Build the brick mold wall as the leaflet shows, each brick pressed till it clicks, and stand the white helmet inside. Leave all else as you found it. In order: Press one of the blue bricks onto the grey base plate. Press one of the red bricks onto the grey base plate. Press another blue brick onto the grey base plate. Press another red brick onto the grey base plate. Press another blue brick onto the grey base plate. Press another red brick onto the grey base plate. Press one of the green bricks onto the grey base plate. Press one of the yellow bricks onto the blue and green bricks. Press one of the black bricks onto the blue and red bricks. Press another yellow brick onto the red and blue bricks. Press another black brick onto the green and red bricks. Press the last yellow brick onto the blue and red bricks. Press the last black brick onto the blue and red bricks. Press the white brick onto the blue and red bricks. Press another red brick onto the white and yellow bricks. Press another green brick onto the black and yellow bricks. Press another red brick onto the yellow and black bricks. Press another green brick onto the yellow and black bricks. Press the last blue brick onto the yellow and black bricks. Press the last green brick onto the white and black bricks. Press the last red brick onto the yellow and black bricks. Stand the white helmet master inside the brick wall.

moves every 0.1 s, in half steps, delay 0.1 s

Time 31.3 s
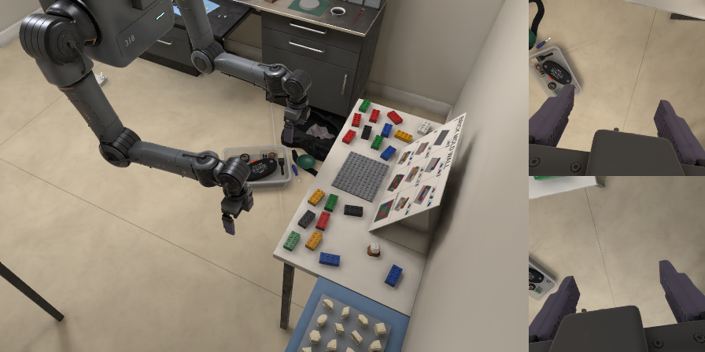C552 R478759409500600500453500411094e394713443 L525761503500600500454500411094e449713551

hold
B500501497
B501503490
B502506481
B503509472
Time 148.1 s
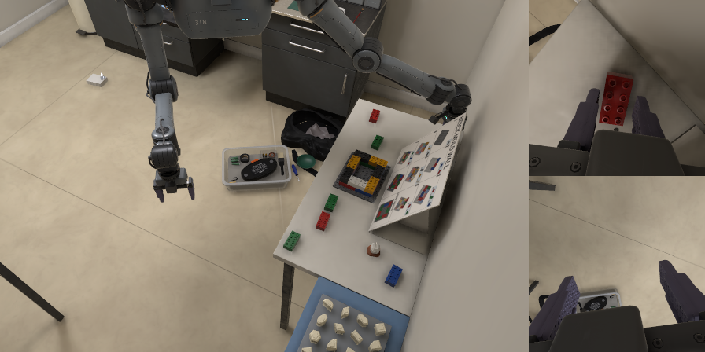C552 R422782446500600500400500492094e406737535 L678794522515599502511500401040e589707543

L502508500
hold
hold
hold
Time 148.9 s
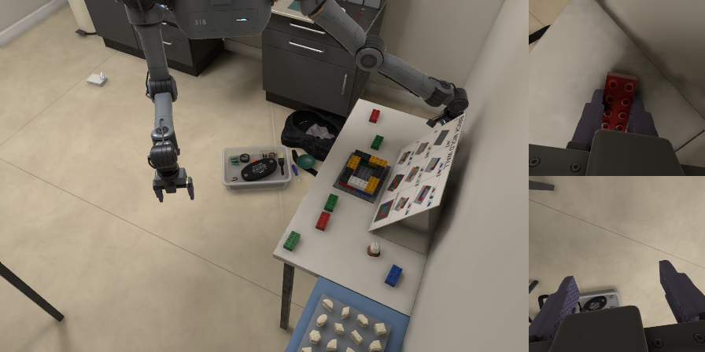C552 R422782446500600500400500492094e406736535 L678795522515599502511500401030e589706543

L474460512500504502500
L447482521500508502500
L420490527500510500500
L399488525500514500500
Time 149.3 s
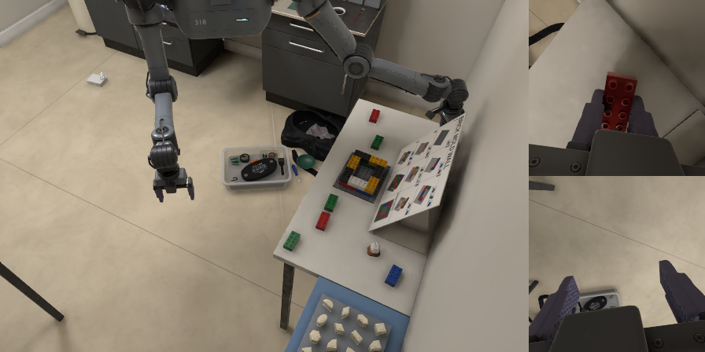C552 R422782446500600500400500492094e406736535 L673787524515599501509500400030e579718546

L384486514500516502500
L377484499502518502500
L375484477502520502500
L377486458500520502500
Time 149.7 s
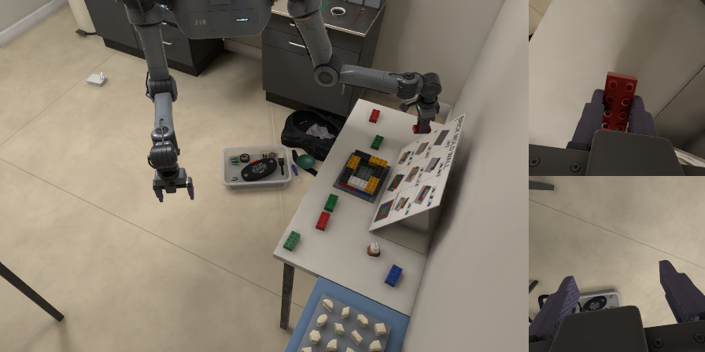C552 R422782446500600500400500492094e406736535 L646783526516599499495500400030e549735557

L386486440500520502500
L395488428500520502500
L403490416500520502500
L407490407498518502500
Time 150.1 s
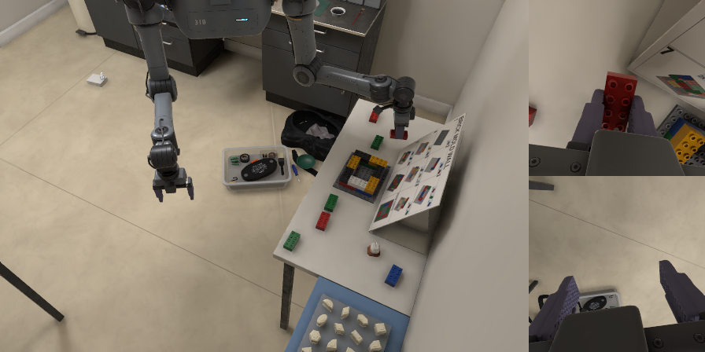C552 R422782446500600500400500492094e406736535 L624780515515599498482501402030e539737562

L414492399498518500500
L419494394500520500500
L426494391500520502500
L432494389498520502500
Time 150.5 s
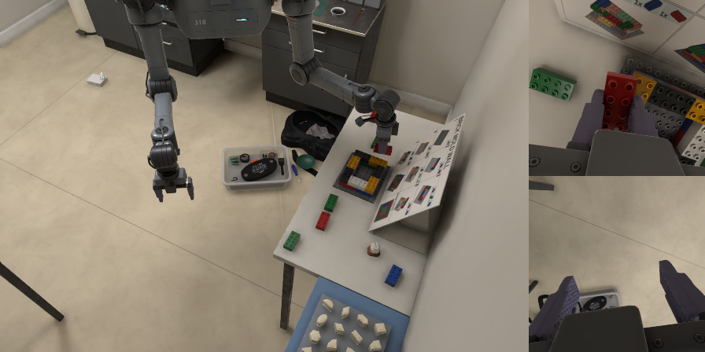C552 R422782446500600500400500492094e406736535 L605778493515599496468501405030e538737563

L439496392498518500500
L447498401500518500500
L461498418500516500500
L473498438498512500500
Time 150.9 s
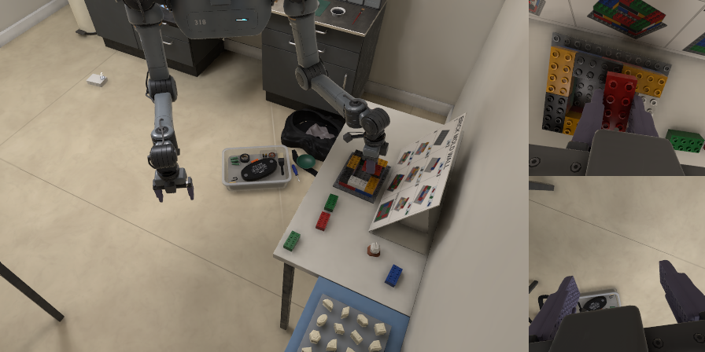C552 R422782446500600500400500492094e406737535 L592777470514599494455501411030e542736552

L485500466
hold
hold
hold
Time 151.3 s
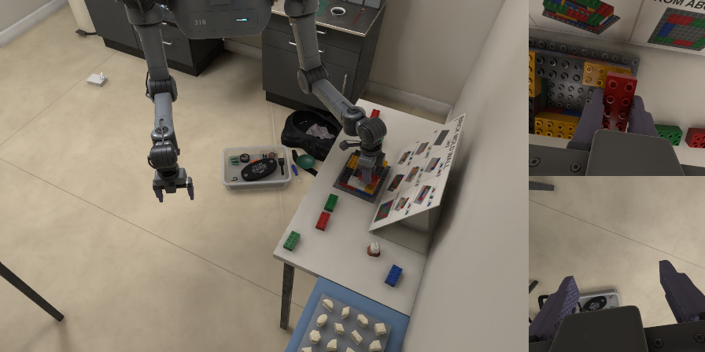C552 R422782446500600500400500492094e406736535 L588777462513599492450500413030e543735547

L498508500500502500500
L498518502
L500526502
L500528502
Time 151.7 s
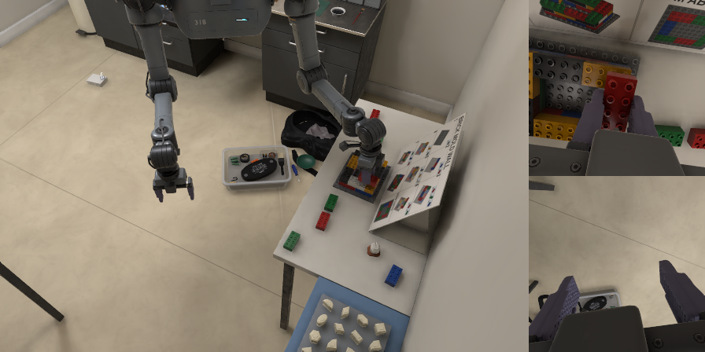C552 R422782446500600500400500492094e406736535 L588779462513599492450500414030e542735547

L500524500
L500518500
L500510500
hold
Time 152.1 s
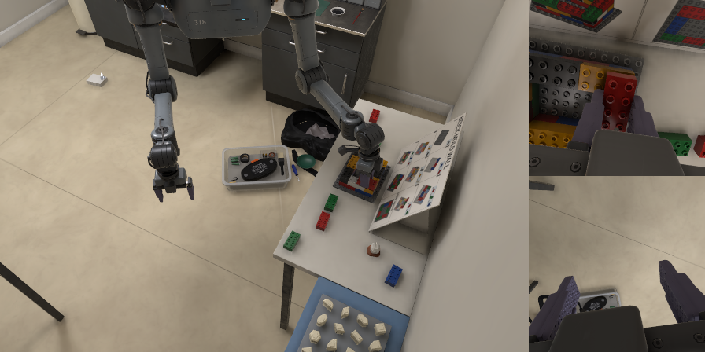C552 R422782446500600500400500492094e406736535 L588784462513599492450500414030e541736547

hold
L497514505
L495524507
L495526507502500502500
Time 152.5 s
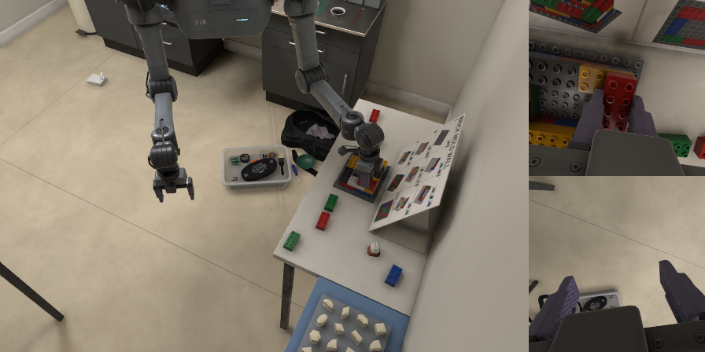C552 R422782446500600500400500492094e406736535 L588784462513599492450500413030e541736547

hold
hold
L497510505
L498502500500500500510
L500500500
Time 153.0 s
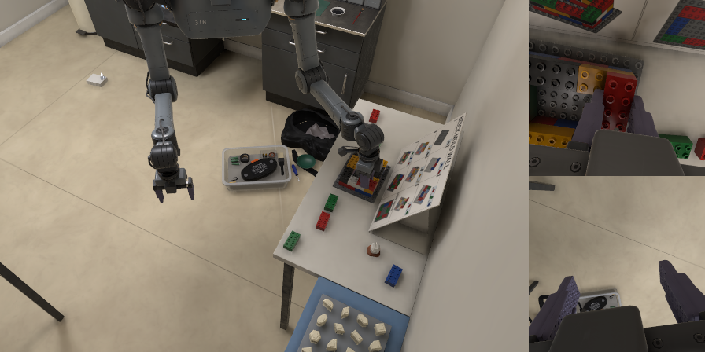C552 R422782446500600500400500492094e406737535 L588785462513599492450500413030e541736547

hold
hold
hold
hold
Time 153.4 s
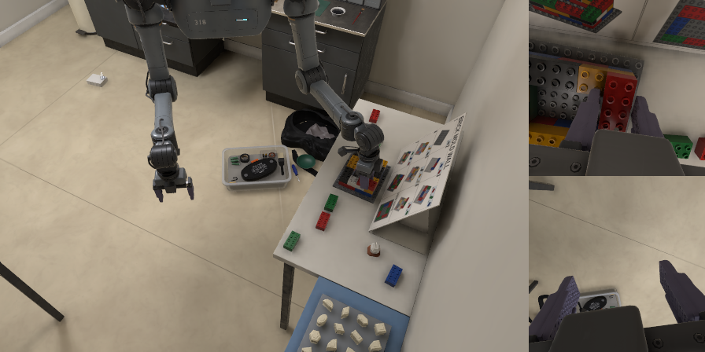C552 R422782446500600500400500492094e406737535 L588785462513599492450500413040e541736547

L500496500
L500478500
L498462500500498500500
L491470496502486502500
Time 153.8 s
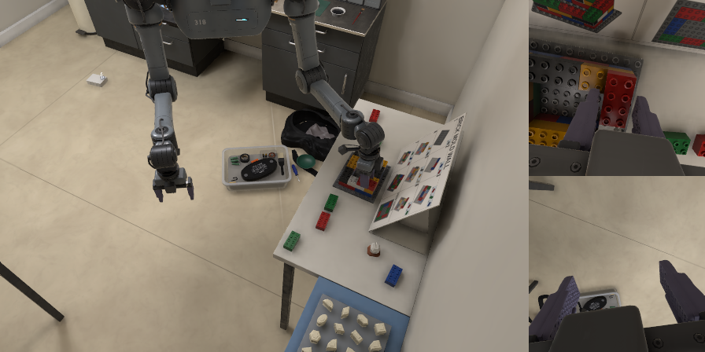C552 R422782446500600500400500492094e406737535 L588781462513599492450500413040e541736547

L482488493503472504500
L473494489501458504500
L465494487501448504500
L460496484501440506500
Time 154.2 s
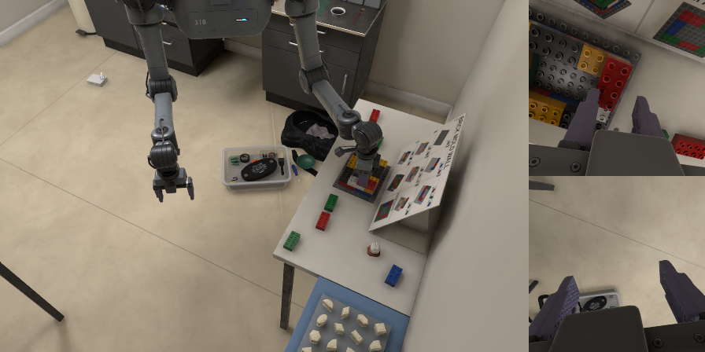C552 R422782446500600500400500492094e406736535 L583778460512599496473500404040e544735546

L458498484501436506500
L456500483499436506500
L458504482499436506500
L458508482499436506500
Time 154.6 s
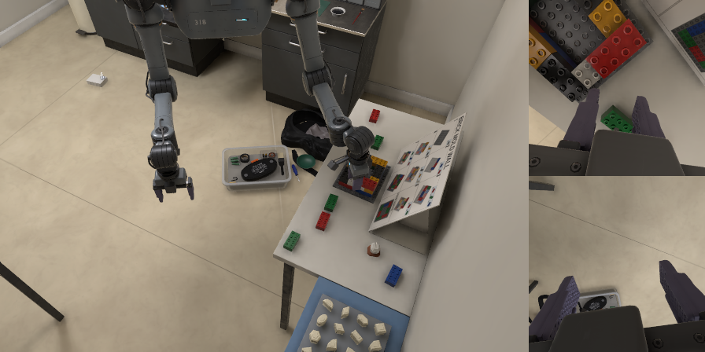C552 R422782446500600500400500492094e406737535 L573778456508600502527500404040e546733539

L458510482497436505500
L456512483497436505500
L458516482497438505500
L460514482495442505500
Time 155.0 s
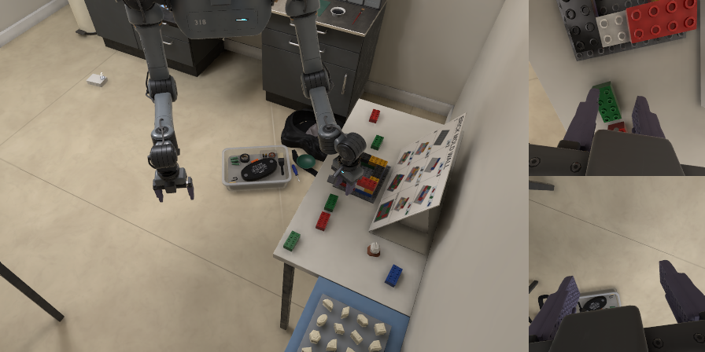C552 R422782446500600500400500492094e406736535 L564780452503600503565500424040e544732535

L464514483496446503500
L471512488496456503500
L480508490496468503500
L489504496498484500500
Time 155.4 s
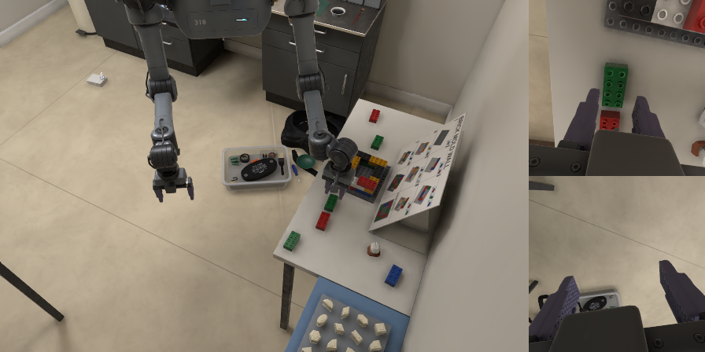C552 R422782446500600500400500492094e406736535 L557783449500600500590500456040e538731531

hold
hold
hold
L502536500
L502570500e452504494
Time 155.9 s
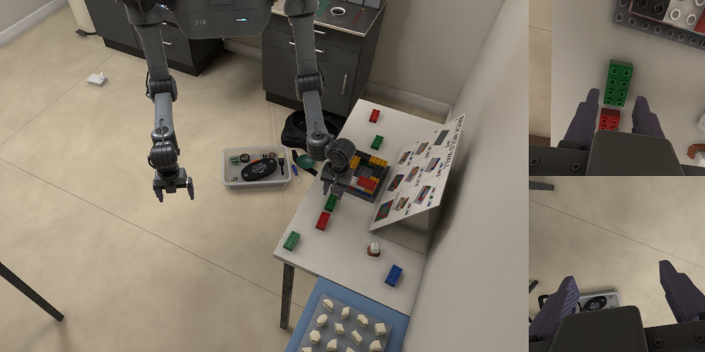C552 R422782446500600500400500492094e406736535 L557784449500600499590500457040e536731530

L496564501e458502494
L498538500500500500460e477498497
L502516498
L502504500
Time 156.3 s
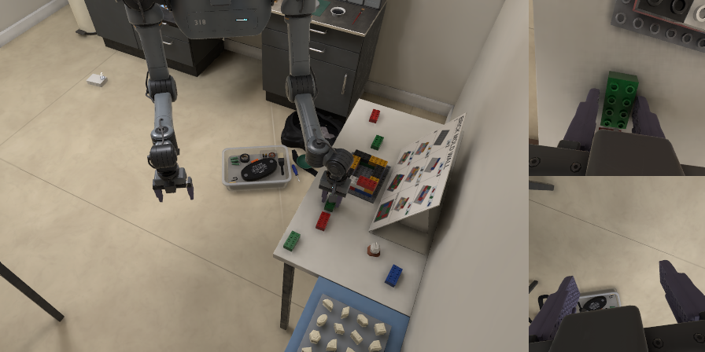C552 R421782446500600500400500492094e406736535 L556796449500600500590500457040e530732529

hold
hold
hold
L500494500
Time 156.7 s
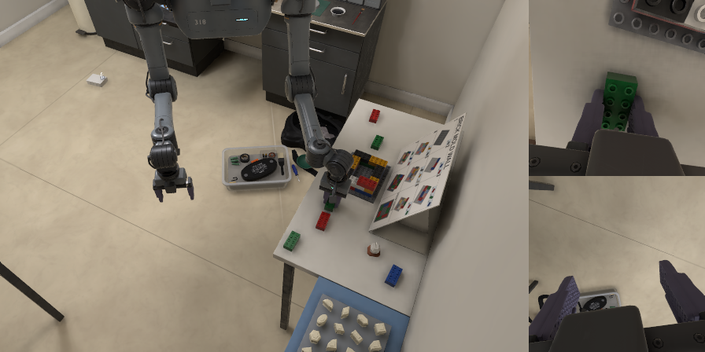C552 R422782446500600500400500492094e406736535 L556796449500600500590500457030e529732529

L500470500
L502446502
L518442509
L537448519
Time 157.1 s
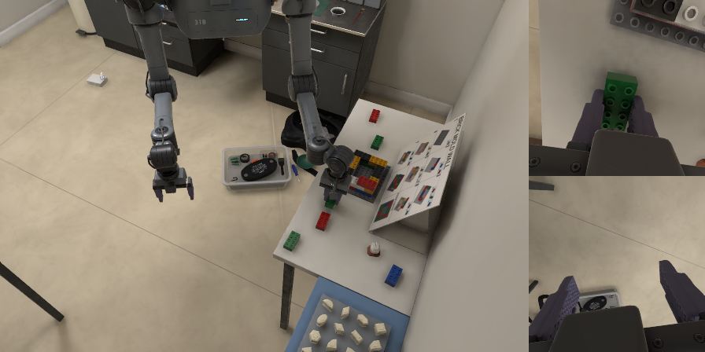C552 R422782446500600500400500492094e406736535 L557788449500600499590500457030e536732532

L555442530502502500500
L571436536500506500500
L591456547500506502500
L605484554502506502500
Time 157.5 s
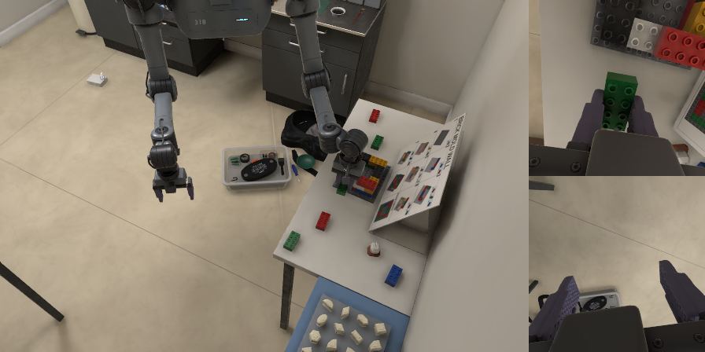C552 R422782446500600500400500492094e406736535 L568777455500600499589499455030e546732536

L603504554502506500500
L594510548500506498500
L576512540
L555512530500502500500
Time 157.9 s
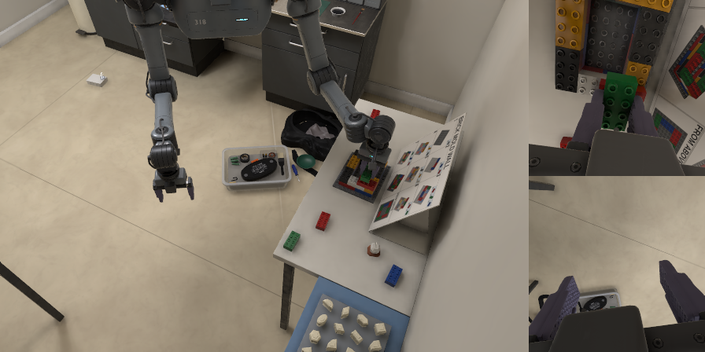C552 R422782446500600500400500492094e406736535 L592776467500600500587500451030e551732541

L528508515
L509502502
hold
hold
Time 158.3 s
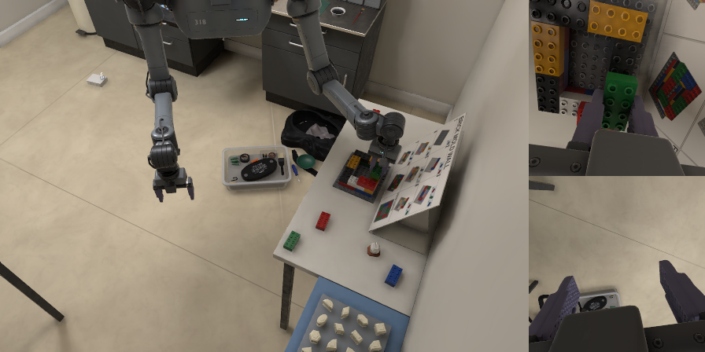C552 R422782446500600500400500492094e406736535 L597777470499600500587500450030e551732541

L500508500500502498500
L500516502
L498524500
L498528498
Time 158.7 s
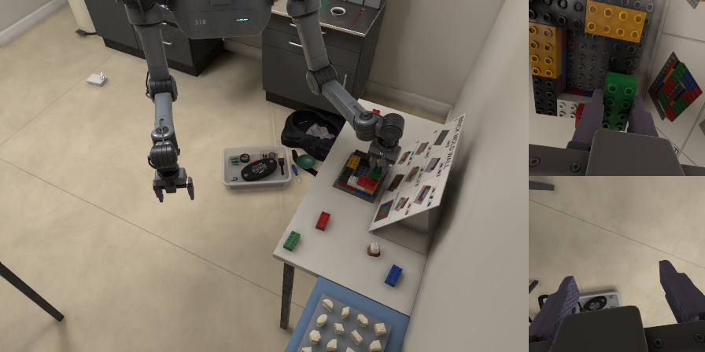C552 R422782446500600500400500492094e406736535 L598779470500600500586500450030e550732541

L500524498
L500518500
L500510500
hold
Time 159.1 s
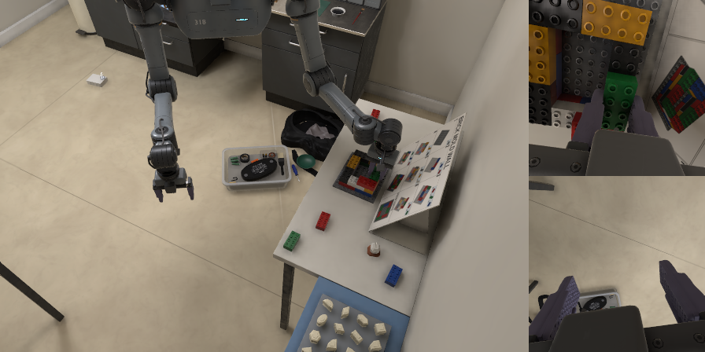C552 R422782446500600500400500492094e406736535 L597784470500600500586500450030e547732540

hold
L498512502
L495522505
L495524507
hold
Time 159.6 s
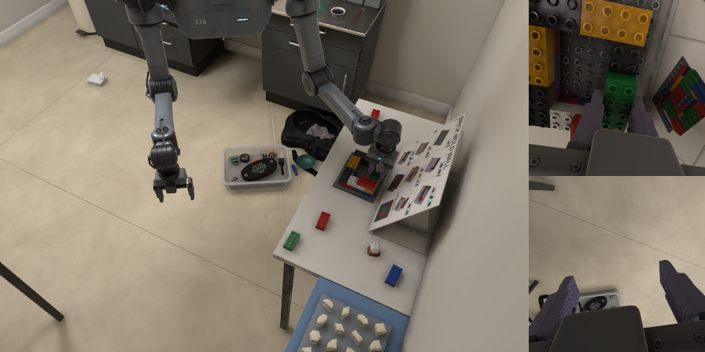C552 R422782446500600500400500492094e406736535 L597785470501600499586499450030e546732540

hold
L496508503
L498502500502500502510
L500500500
L500500500500500500500
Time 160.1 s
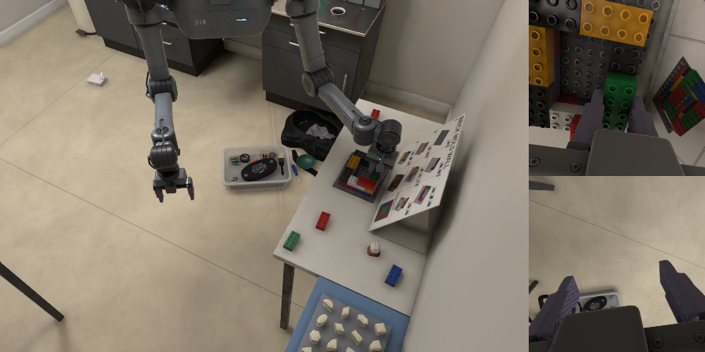C552 R422782446500600500400500492094e406737535 L597785470500600500586500450030e547732539

hold
hold
hold
L500496500
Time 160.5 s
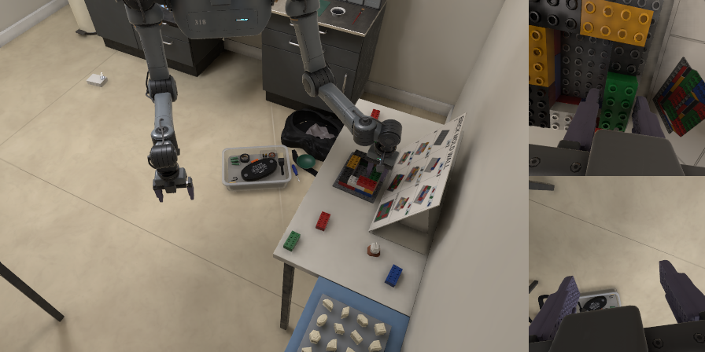C552 R422782446500600500400500492094e406736535 L597785470500600500586500450040e547732539

L500478500
L501462504
L506470527
L509488553
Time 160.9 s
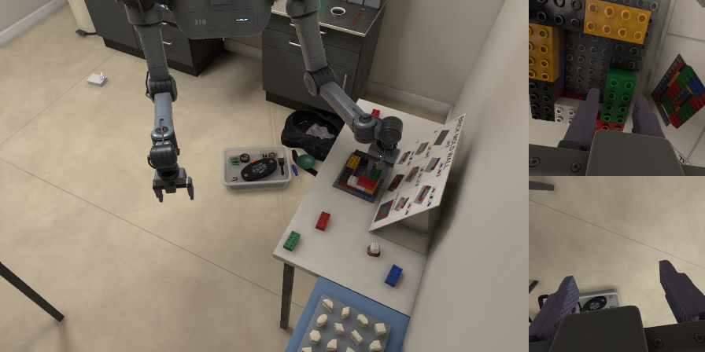C552 R422782446500600500400500492094e406736535 L597780470500600500586500450040e549732541

L515494583
L521492602500498500500
L523494614
L522500618
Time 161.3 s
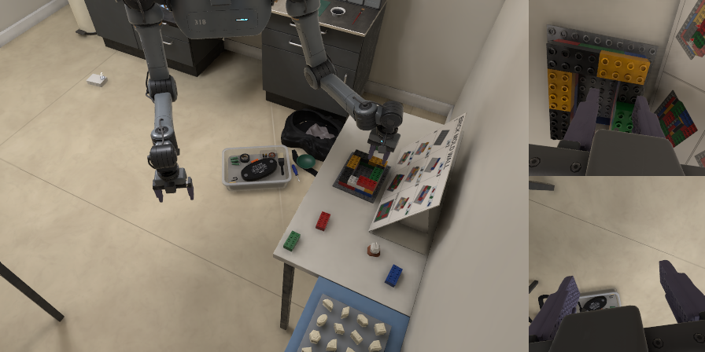C552 R422782446500600500400500492094e406736535 L601778487500600500587500450040e550734555

L523504620502498502500
L523504620
L523506622500498500500
L523510622
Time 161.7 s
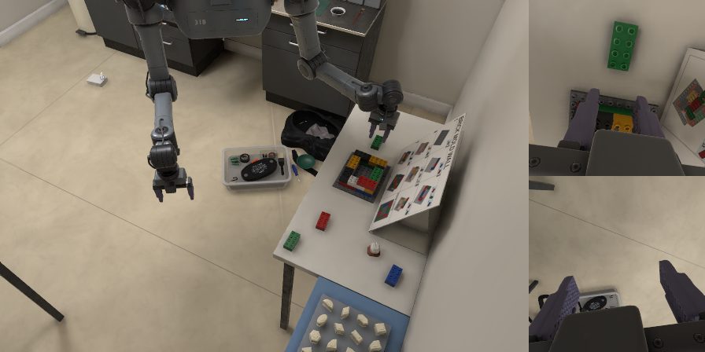C552 R422782446500600500400500492094e406736535 L606778517500600500587500451040e541736573

L523514620502498500500
L524514618502498500500
L523516612
L519516600
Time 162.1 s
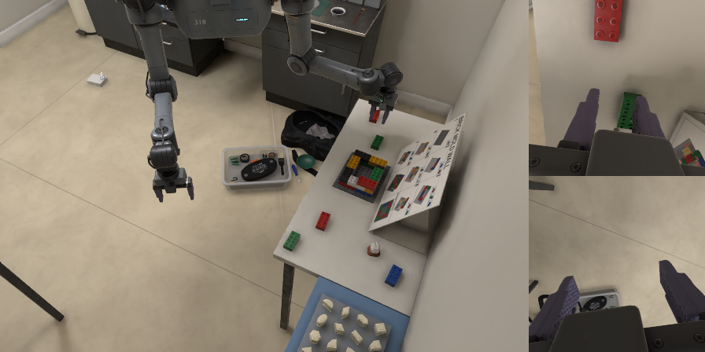C552 R422782446500600500400500492094e406736535 L611781543500600500588500452040e533737577

L514514579500498500500
L512510557
L506506529
L502502508502500500500
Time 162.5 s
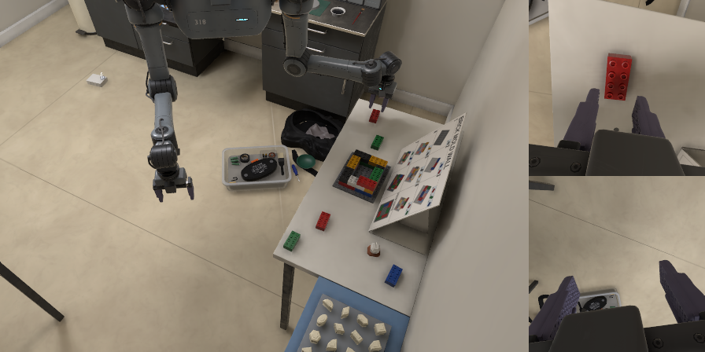C552 R422782446500600500400500492094e406736535 L614783559500600499588500453040e531737576

hold
hold
hold
hold
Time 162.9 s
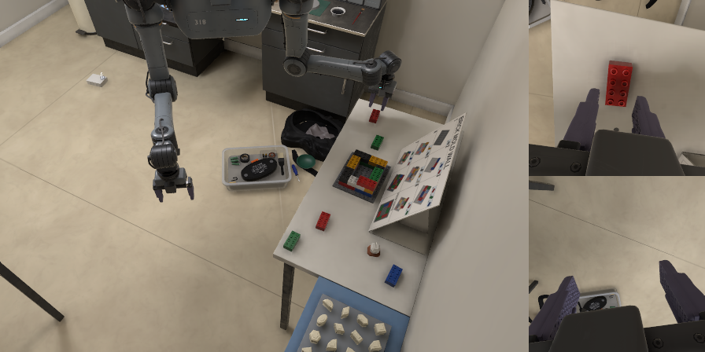C552 R422782446500600500400500492094e406736535 L614783560500600500588500453040e531737576

L502500498
hold
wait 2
L500536500500492500500
L502570498500486500500
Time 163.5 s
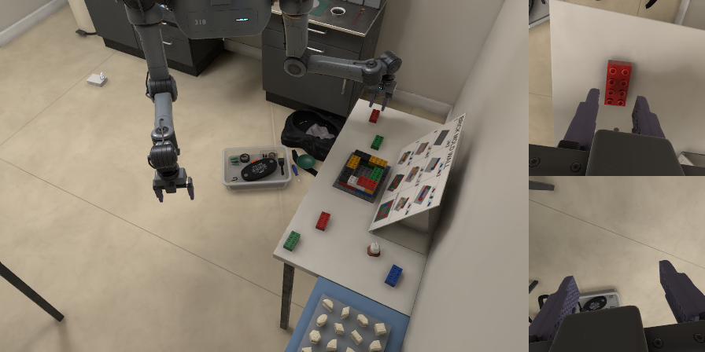C552 R422782446500600500400500492094e406736535 L615784559500600500589500454040e530737574

L499562496500490500500
L500538498500496500460
L500518502
hold
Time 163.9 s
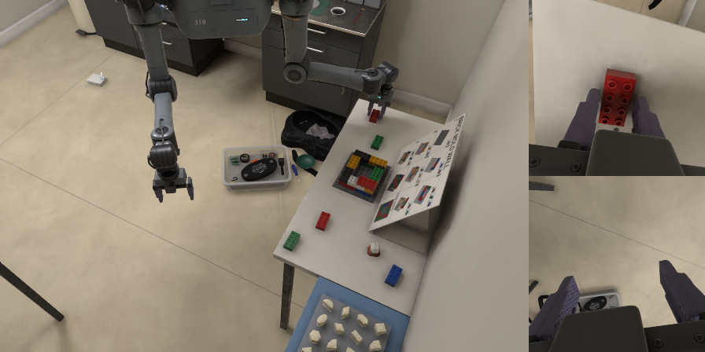C552 R422782446500600500400500492094e406736535 L615795559500600500591500460040e530738566

hold
hold
hold
L500494500
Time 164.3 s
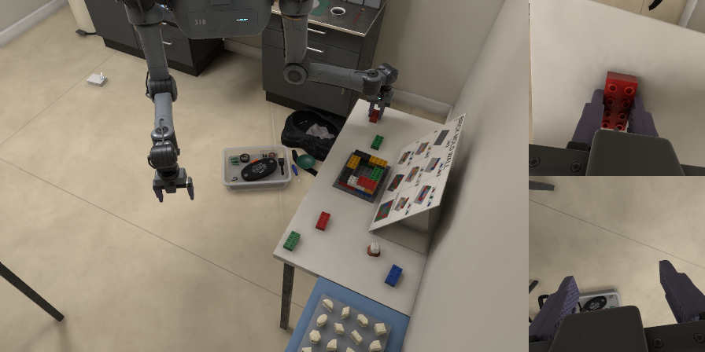C552 R422782446500600500400500492094e406736535 L615796559500600500591500460031e530738566

L500470500
L499448496
L497456476500502500500
L494474450
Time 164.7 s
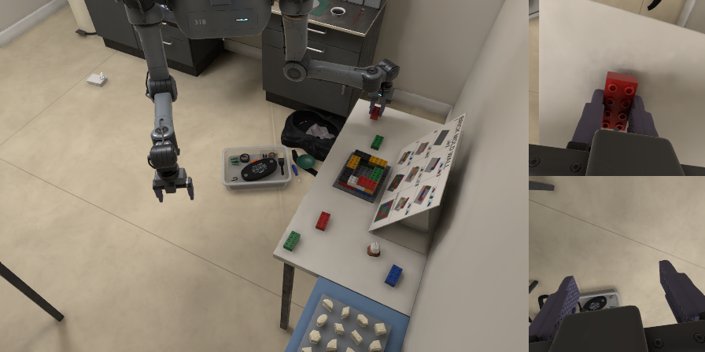C552 R422782446500600500400500492094e406736535 L615790559500600500591500460030e530738571

L490478420500502500500
L488474400500504500500
L488472390498506500500
L486474382498506500500
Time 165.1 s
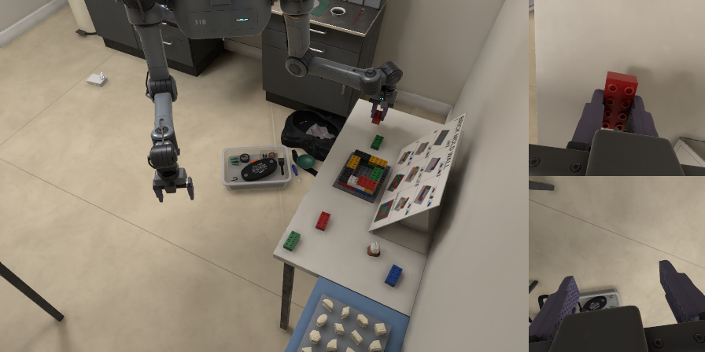C552 R422782446500600500400500492094e406736535 L612783540500600501590500457030e537737575

L485478378
L485480378500504500500
L485482378498506500500
L486486380498506500500
